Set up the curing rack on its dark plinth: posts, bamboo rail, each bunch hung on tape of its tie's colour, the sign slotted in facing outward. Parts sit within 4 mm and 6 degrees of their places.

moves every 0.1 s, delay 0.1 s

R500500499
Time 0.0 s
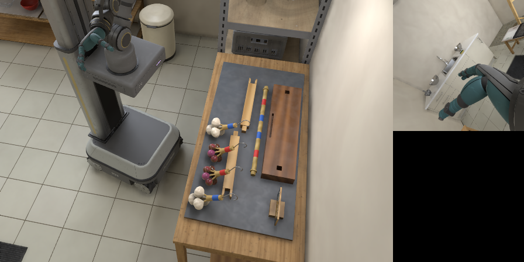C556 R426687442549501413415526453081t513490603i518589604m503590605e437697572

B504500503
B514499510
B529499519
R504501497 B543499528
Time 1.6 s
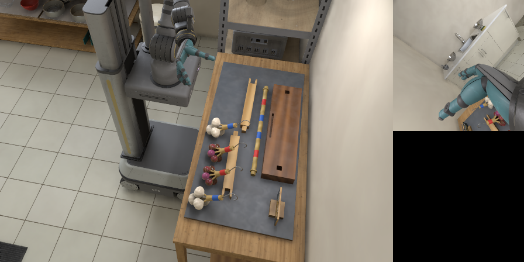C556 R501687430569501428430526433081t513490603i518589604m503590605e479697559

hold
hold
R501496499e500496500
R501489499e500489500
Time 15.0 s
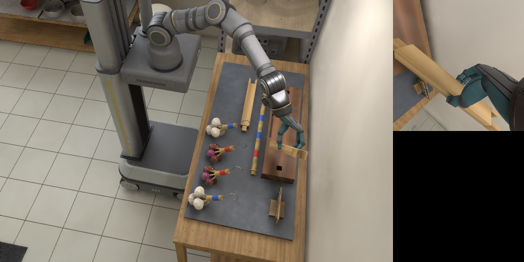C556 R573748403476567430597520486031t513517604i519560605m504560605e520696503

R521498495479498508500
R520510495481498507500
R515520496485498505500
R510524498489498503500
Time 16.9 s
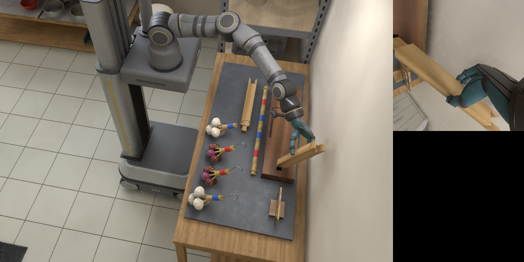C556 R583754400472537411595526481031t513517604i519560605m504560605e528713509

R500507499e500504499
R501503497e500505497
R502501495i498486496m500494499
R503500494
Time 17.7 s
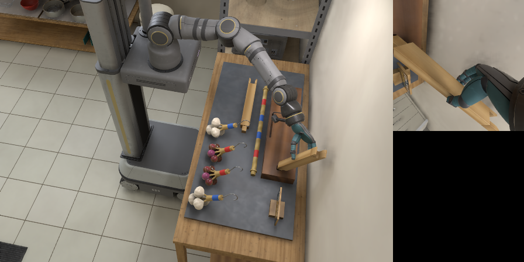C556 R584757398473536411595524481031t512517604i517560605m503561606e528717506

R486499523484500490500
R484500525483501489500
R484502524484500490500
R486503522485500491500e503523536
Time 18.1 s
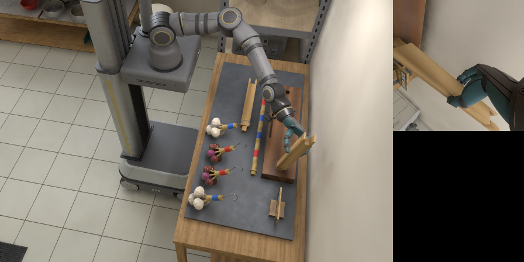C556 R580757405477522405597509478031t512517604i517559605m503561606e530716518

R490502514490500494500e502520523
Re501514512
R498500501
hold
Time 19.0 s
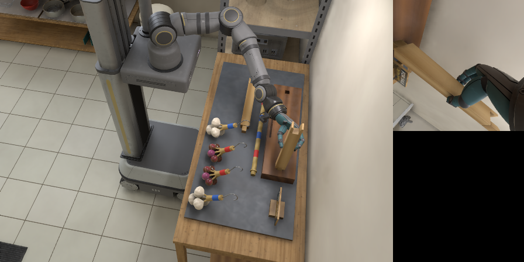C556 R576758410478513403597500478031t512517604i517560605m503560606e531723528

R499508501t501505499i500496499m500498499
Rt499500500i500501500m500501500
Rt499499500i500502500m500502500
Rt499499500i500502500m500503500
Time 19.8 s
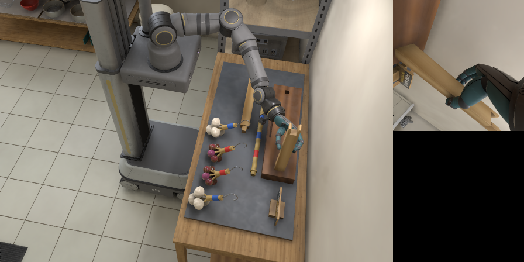C556 R576761411478513403597499478041t512512604i517565605m503566605e531725528

hold
hold
Ri501501500
hold
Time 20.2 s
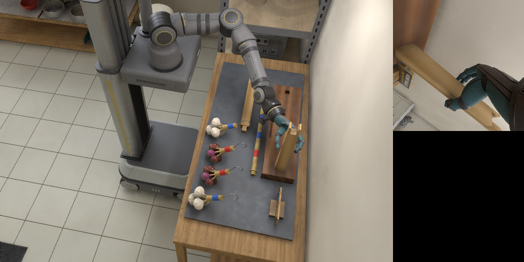C556 R576761411478513403597499478048t512509604i517569605m503570605e531725528

hold
hold
hold
hold
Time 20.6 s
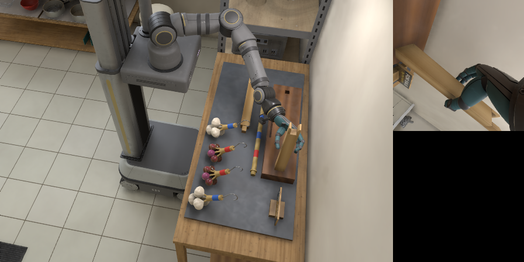C556 R576761411478513403597499478048t512509604i518570605m503570605e531725528

hold
hold
hold
hold
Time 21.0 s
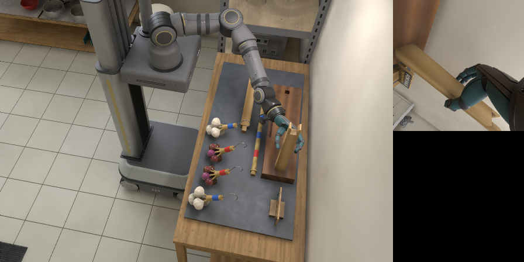C556 R576761411478513403597499478048t512509604i518570605m503570605e531725528

R502499509t501499500i500501500m500502500
R504498519t501497500i500503500m500503500
R506497535501500500500e495506534
R506498546503500500500t500498500e492506542
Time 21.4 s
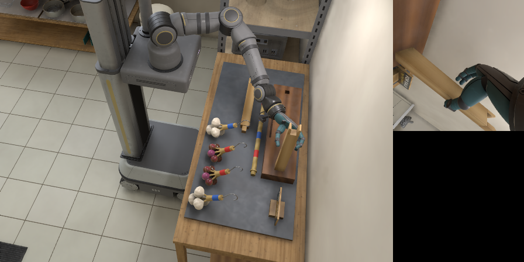C556 R577761414478513403597499478052t513507604i518571605m503572605e531725531

R503501556506499499500e487500550
R498506560509499498500e483488549
R491511561512499497500e481476543
R486517560515498497500e478466537
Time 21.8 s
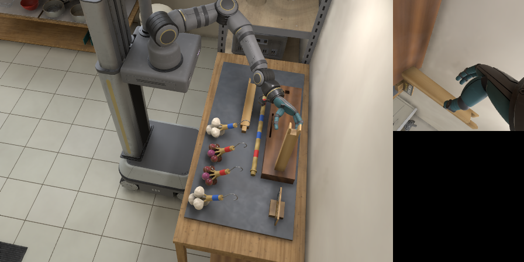C556 R577762434479521404598500479054t513506604i518572605m503572605e527724546

R482519558516498497500e477458528
R480522557518498497500e476457521
R480524555518499497500e475460518
R480525555518499497500e475467516
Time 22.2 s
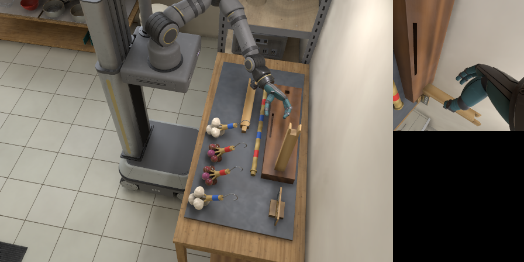C556 R572769454483539410598500481054t513506604i518573605m503572605e519711557

R480526555517500497500e475476517
R480527554516501497500e476483518
R481529553516502497500e477491519
R481530549515502497500e480495517
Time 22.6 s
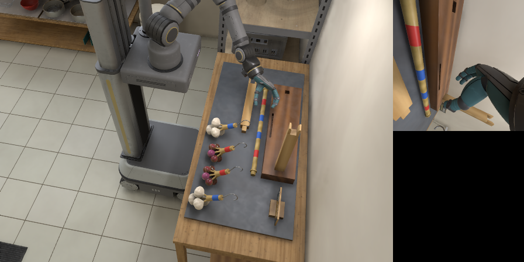C556 R565779474485557419598499482054t513506604i518573605m503572605e510701563

R483528542513502498500e484497513
R486524532510502499500
R491515519507502499500
hold
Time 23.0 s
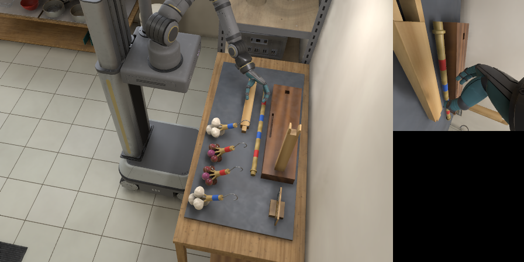C556 R559789489485568429598500479054t513506604i518573605m503572605e504700568

hold
hold
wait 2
R501500498
hold
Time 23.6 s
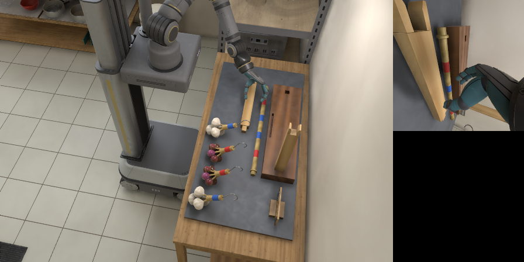C556 R558790490485570430598500479054t513506604i518573605m503572605e504699568

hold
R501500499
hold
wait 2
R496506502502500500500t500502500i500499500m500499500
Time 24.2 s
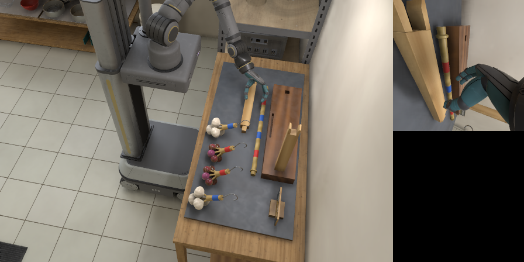C556 R559790490485570430598500479054t513506604i518573605m503572605e504699568

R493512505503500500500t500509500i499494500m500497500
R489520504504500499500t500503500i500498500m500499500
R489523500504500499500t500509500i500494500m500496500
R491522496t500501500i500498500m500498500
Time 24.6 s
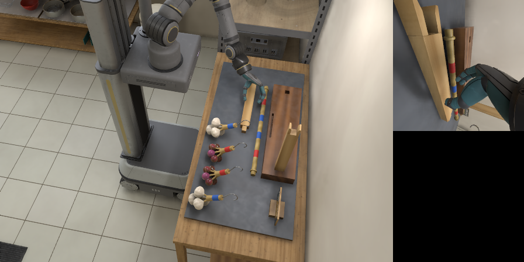C556 R556794491485572432598500478046t513511605i518569605m503571605e506698566

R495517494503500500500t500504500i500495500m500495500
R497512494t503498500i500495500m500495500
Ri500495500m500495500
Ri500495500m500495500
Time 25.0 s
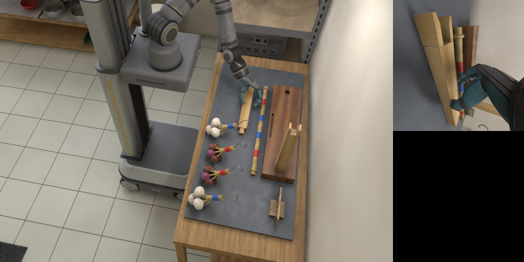C556 R555799491485574434598500478038t504514603i518565605m503566605e510697561

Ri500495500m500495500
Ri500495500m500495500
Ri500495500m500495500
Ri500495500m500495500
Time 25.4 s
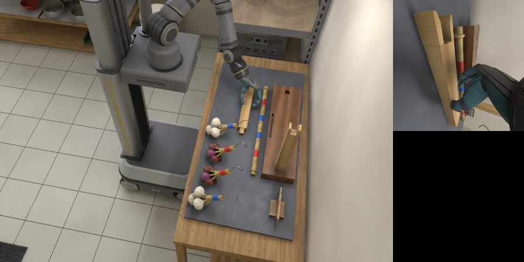C556 R555799490485574434598501478032t503514602i518558605m503559605e510698561

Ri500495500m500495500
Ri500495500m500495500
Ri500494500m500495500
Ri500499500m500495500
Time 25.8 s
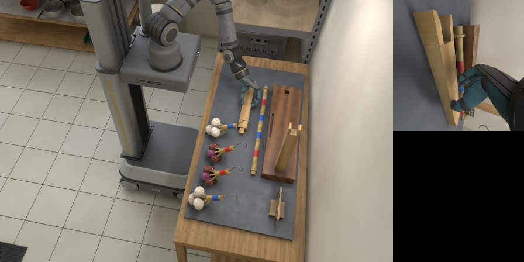C556 R555799490485574434598501478027t503513602i518553606m503554605e510698561

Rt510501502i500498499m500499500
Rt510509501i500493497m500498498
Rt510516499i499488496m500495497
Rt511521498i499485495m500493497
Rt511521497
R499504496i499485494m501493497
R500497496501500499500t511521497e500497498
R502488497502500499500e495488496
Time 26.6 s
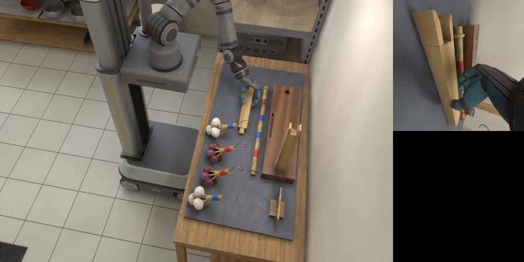C556 R555799490485574435598501478025t503514603i518551606m503552605e510698561

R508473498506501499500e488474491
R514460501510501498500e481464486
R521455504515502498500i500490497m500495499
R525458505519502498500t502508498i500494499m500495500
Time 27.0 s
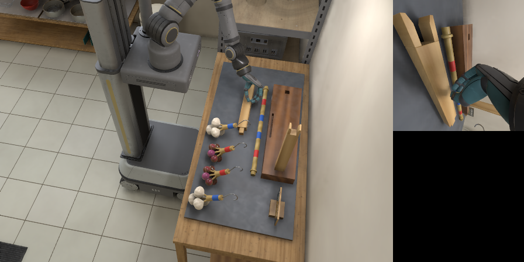C556 R557792490484578439597501477000t512531601i517539601m504546602e507691558

R529465506521502498500t501493503i501509504m499504503
R522476504516502499500t501497503i500504503m500500503
Rt500499502i500502502m500499502
Rt500503501i500498501
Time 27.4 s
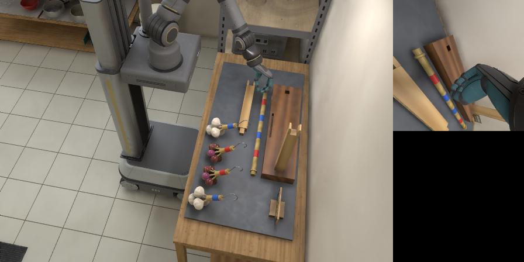C556 R564780492485589456597504475001t513529603i518542604m504545604e502682552

Rt500504500
R500500499t500504500
Rt500504500
Rt500504500
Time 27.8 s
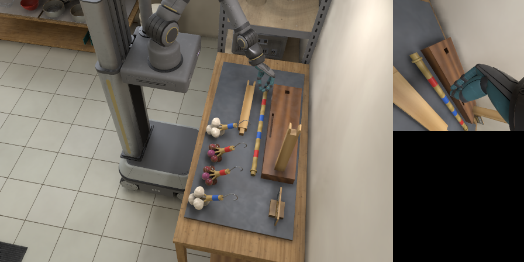C556 R566778493485590460597505475000t513531604i518542606m504542605e502682553

Rt500504500
Rt500503499i499497499m500499500
Rt501511496i499491497m500496499
R499501499t501507497i499495498m500499499
R498502499499500500500t500493500i500510501m500508500
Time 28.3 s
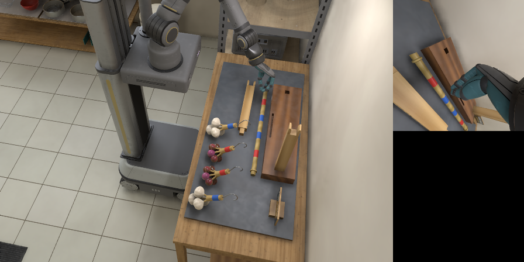C556 R566778493485590460597505475000t512535604i518542605m504541605e502682553

R496504500498500500500t500477501i501527502m500525502
R494506500497499500500t501473501i501528500m500526501
R492507500497499500500t500477500i500520499
R492507499497499500500i499510498m500512498
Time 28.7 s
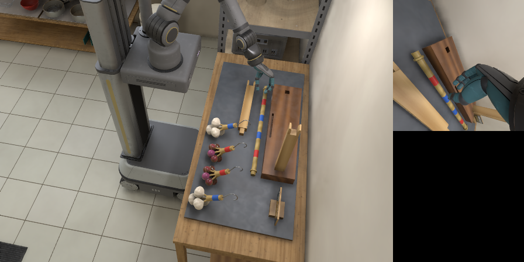C556 R565780493485590458597505475031t512518605i518562607m504561607e502682553

R492508499497500500500m500507499
R492508499496500500500t500498500
R492509499496500500500i500501500
R492509499497499500500
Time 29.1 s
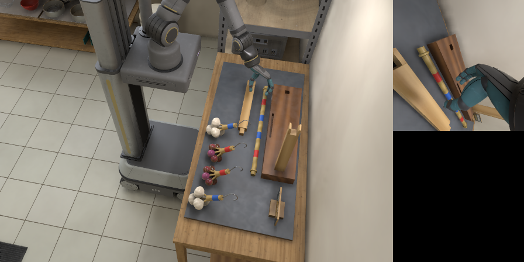C556 R562782493485588455597504475054t512506604i517572605m504572605e502681552

R493508499497499499500
R492508499497499499500
R492509499497500500500
R493509499497500500500
